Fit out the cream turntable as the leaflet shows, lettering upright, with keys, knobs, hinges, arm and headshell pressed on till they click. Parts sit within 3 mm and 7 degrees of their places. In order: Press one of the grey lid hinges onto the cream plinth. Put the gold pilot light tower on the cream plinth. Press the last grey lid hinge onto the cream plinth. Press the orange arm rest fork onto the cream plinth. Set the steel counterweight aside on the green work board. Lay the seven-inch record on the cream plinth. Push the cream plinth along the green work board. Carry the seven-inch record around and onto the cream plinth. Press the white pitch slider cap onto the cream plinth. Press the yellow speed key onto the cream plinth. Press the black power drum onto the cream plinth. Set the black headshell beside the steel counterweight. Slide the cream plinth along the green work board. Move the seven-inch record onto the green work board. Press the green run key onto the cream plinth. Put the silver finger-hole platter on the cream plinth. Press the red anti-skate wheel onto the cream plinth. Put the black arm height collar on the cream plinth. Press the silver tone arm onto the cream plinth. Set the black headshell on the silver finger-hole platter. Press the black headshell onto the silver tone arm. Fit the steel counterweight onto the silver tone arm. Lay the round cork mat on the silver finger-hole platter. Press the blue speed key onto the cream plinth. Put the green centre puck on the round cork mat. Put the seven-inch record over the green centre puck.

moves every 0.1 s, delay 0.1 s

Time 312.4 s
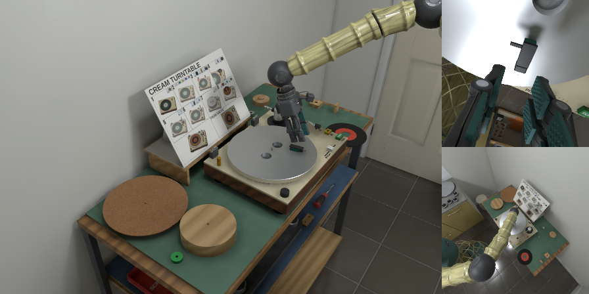C537 R569715549533592481547501588034e658604552

R501505500
hold
hold
R504508498501501500500
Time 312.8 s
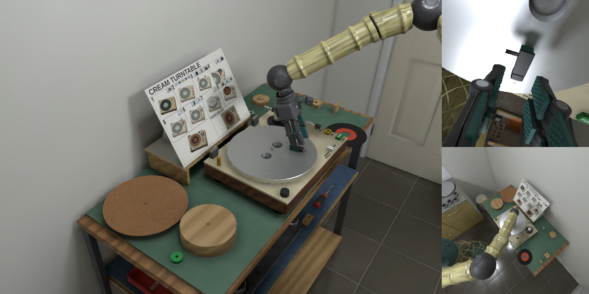C537 R569717549533593482546501589034e656606552

R507517497
R506521497e501509505
R502520499500500501500
R500513500
